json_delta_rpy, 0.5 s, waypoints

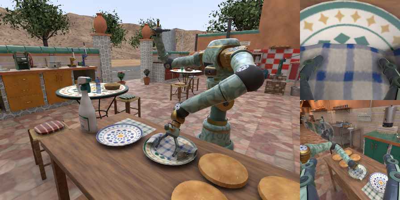R 367 -92 1307, -8 99 -7, 100 8 2, 83, tips 0 -50 96, 0 49 97. L 408 376 814, 43 38 -82, 66 -75 0, 72, tips 0 44 96, 0 -39 95. Camera 509 889 1167, -8 -96 -28, -100 8 0

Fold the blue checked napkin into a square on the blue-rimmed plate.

{"right": {"position": {"x": 0.2, "y": 1.9, "z": 0.0}, "rotation": {"roll": 0.1, "pitch": -0.1, "yaw": -0.1}}, "left": {"position": {"x": 0.1, "y": -0.1, "z": 6.0}, "rotation": {"roll": 0.0, "pitch": 0.2, "yaw": 0.0}, "grip": 0.43, "thumb": {"thumb_x": 0.0, "thumb_y": -13.5, "thumb_z": 0.9}, "index": {"index_x": 0.0, "index_y": 13.9, "index_z": 0.7}}}
